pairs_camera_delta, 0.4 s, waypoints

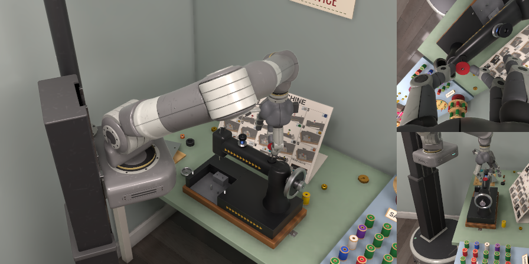R 234 37 1562, 2 78 62, -6 -62 78, 31, tips 0 -28 176, 30 97 176, 0 26 178, -30 94 176. Base. Camera 1321, -2 -78 -62

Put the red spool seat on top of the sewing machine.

position x=+1 y=+20 z=+15 grip=-14 thumb thumb_x=+0 thumb_y=+7 thumb_z=-2 index index_x=+0 index_y=+0 index_z=+0 middle middle_x=+0 middle_y=-10 middle_z=-3 ring ring_x=+0 ring_y=+0 ring_z=+0 | base forward=+0 left=+0 turn_left=+0.0
